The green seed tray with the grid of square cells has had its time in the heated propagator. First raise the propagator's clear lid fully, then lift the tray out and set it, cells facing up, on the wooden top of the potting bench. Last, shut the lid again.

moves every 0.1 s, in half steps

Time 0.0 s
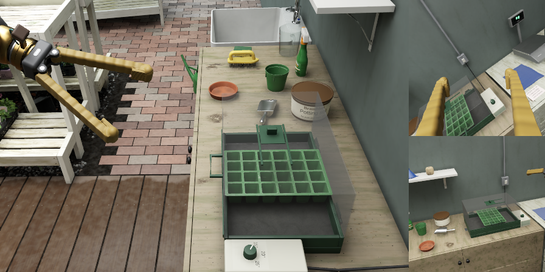C538 R461613428589540478464533413140

R500500500500500500460
R506512504503502503460
R516530510510504505460
R528554516518506509500
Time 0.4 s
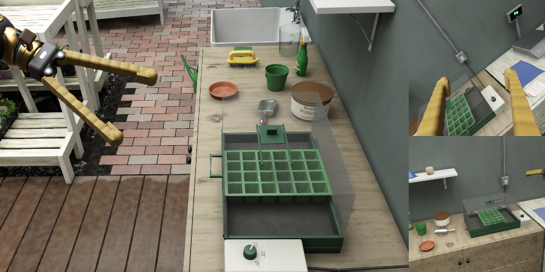C538 R464618429588543478461536415133

R537576522523506513460
R543588528526508515460
R546592531528510516460
R541594537531510517460
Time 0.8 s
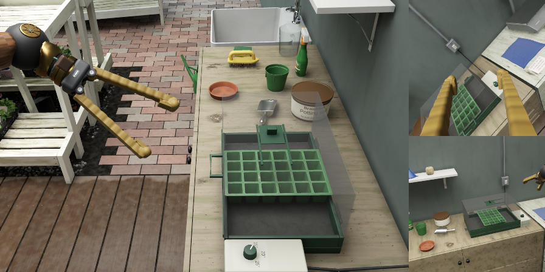C538 R473637435580557482451547427098

R535592543531510517460
R526590553531510517460
R518586561533508519460
R511582568533508519460
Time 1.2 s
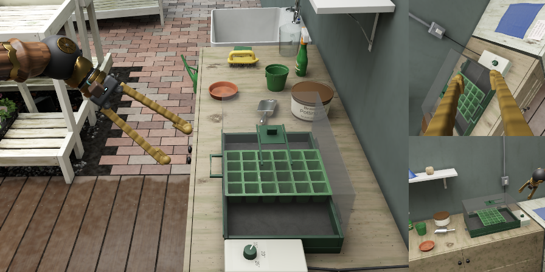C538 R478657447571570491439555443062

R503578575533508519460
R495574582531510517500
R490570585531510517500
R490568585531508517500
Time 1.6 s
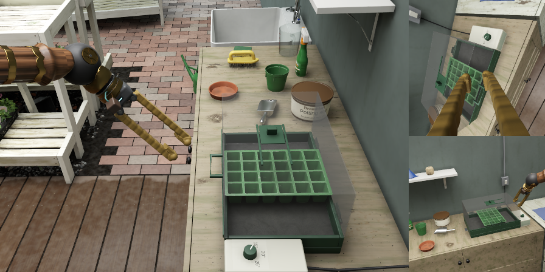C538 R477673465562579503428558462027

R490568585531508517500
R492572585531508517500
R495572582533508519500
R504576578533508519500
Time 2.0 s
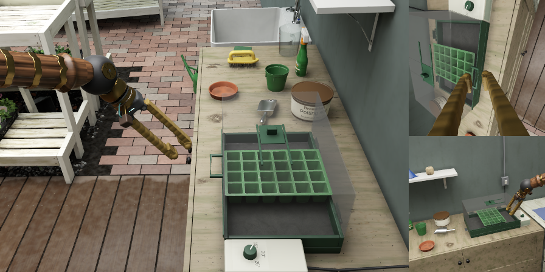C538 R476688483552584517419555481027

R515578573533508519500
R528580560533508517500
R538576546530508515500
R540564531525506513500
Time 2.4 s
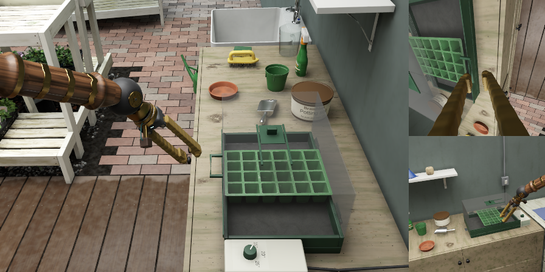C538 R483705495543584532411546498027

R530546522518504509500
R516524512510502505500
R506510504
R500500500502500499500
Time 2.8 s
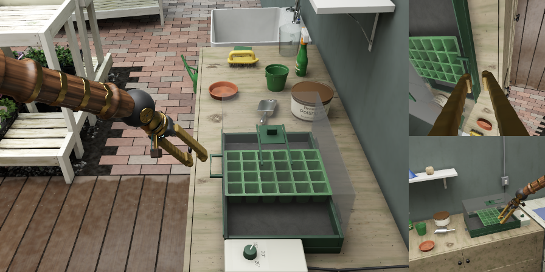C538 R486710497541584537410543502027

hold
R500498500
R509508503
R521520508
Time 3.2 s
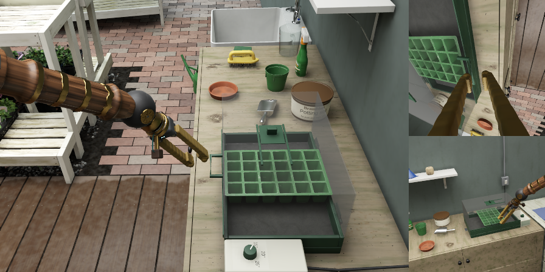C538 R487711498541583537410544502027

R533530510
R540538512
R538540515
R530538515500500500474
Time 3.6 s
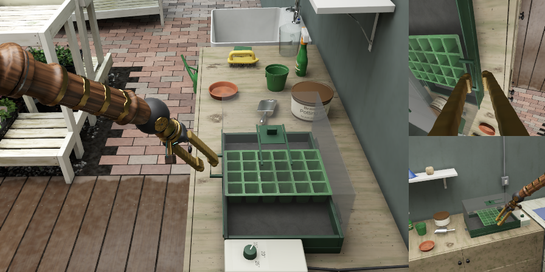C538 R495719501541584537410543502027

R523534513
R518532511
R511520509
R504508505
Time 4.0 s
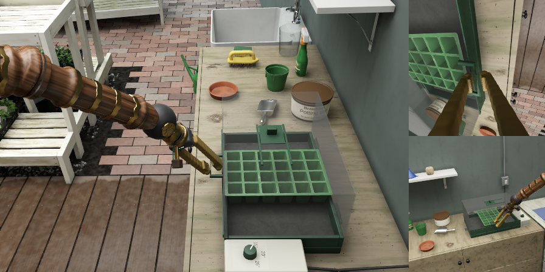C538 R498725503541583537410543502017

hold
hold
hold
hold
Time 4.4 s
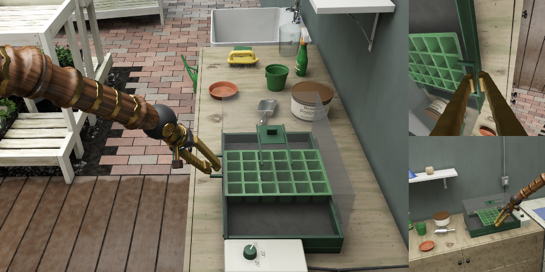C538 R498725503541583537410543502008

R504478499
R508456499
R516430499501502497500
R523414499
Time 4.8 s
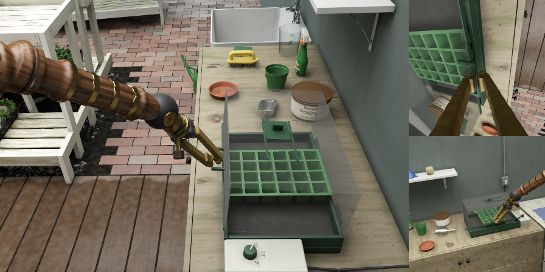C538 R500715503541584536410543502008

R531402498501500496500
R537400498501500496500
R544400498502500493500
R548402499
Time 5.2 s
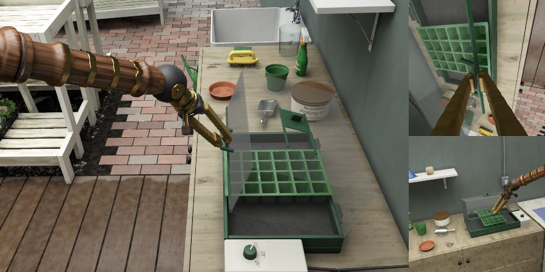C538 R508694503542583536410544501008

R554406497
R558410498502502493500
R563414499
R567418499
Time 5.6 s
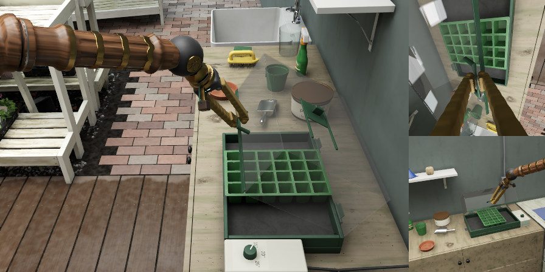C538 R521676503543583536411545502007

R573422497503500495500
R577424498502500493500
R581430497
R584436498500500494500
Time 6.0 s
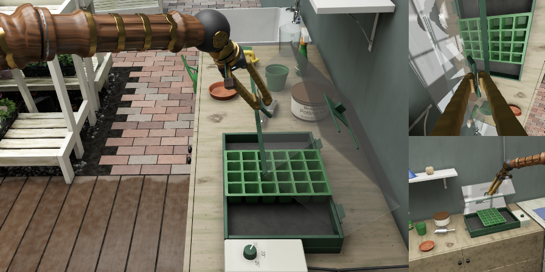C538 R538660502544582536411547502007

R588442499
R592446498
R594452499503500495500
R596458498502500493500
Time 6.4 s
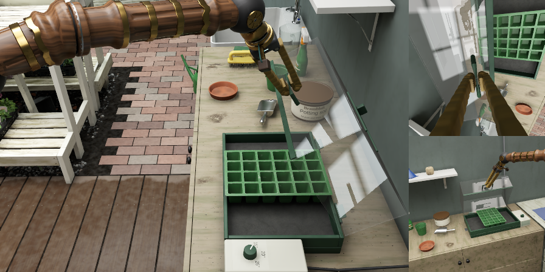C538 R558649502545582536412548502007

R598464498
R600470497500502494500
R602476498
R602482498502500493500
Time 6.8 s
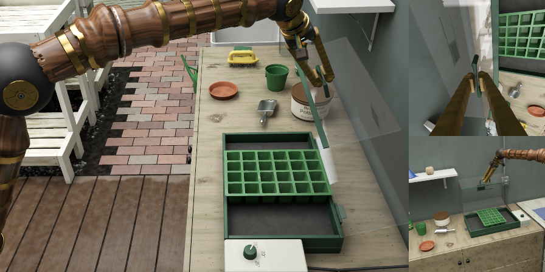C538 R580643501547581536413549502007

R598490498
R588494499
R569498499
R548500499501500496519
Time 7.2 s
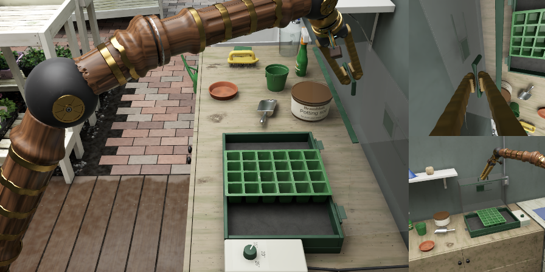C538 R597642501548580536414550502007

R529500499
R515500499
R506500500
hold
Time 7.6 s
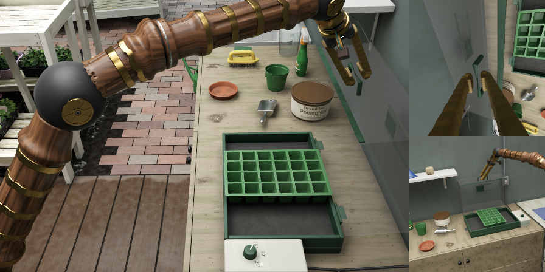C538 R600642501549579537414552502024

hold
hold
hold
hold
R489480491
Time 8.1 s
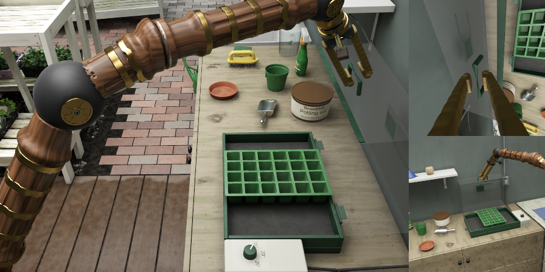C538 R600642501549579537414552502027

R474464483500502500500
R446456484504510501500
R425468491508520504500
R413482499510528505500
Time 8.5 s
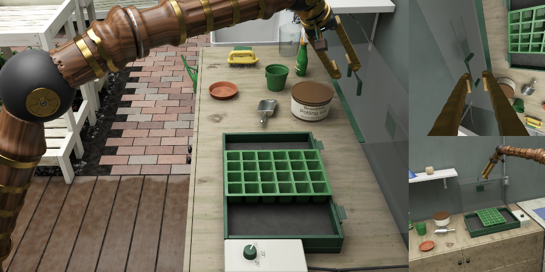C538 R587634498552578535415550513027

R412504508513534506500
R417516510513536506500
R425526510513536508500
R437540508513534508500
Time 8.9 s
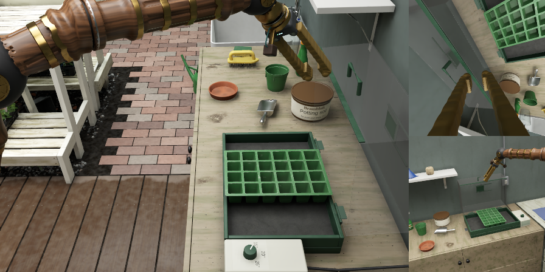C538 R570639500557577529420544540027

R449552506513534508500
R461564504513536508500
R472574503515536508500
R476580504515534508500
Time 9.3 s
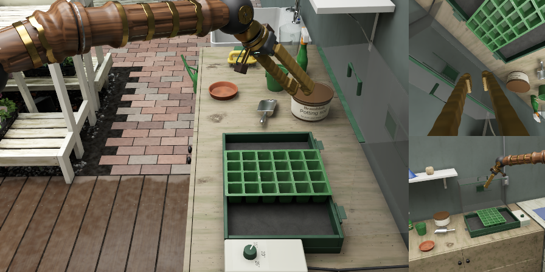C538 R562654501560577522432535564027

R483586499513536508500
R489592499513536508500
R492596501515536508500
R491598499515536508500
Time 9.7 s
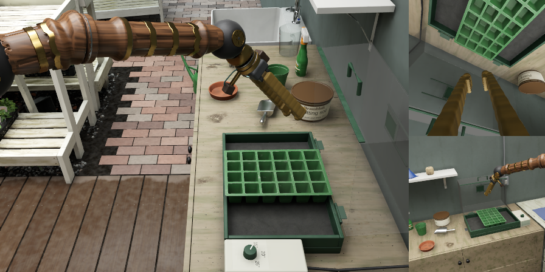C538 R560674501561578514451524584027

R491598499513534506500
R491598499513534506500
R491598499515536508500
R494598500515536508500
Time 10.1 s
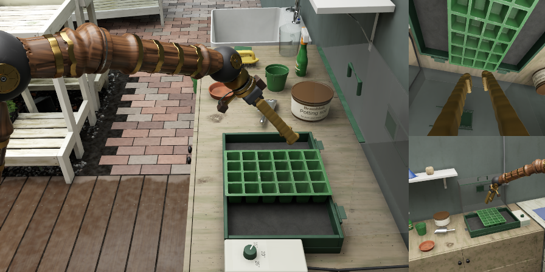C538 R558696501560580506473512596027

R494598500513536506500
R493592498513534506500
R491586499513532506500
R494566500510524505500
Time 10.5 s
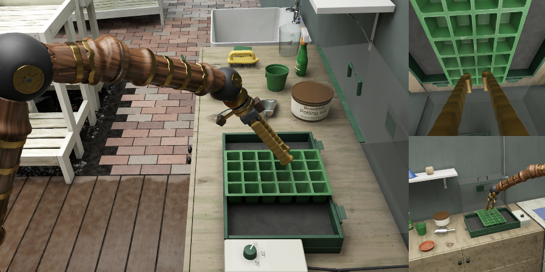C538 R556715500557582499497503600027

R496546501508516504500
R497520499
hold
R500500500500500500500
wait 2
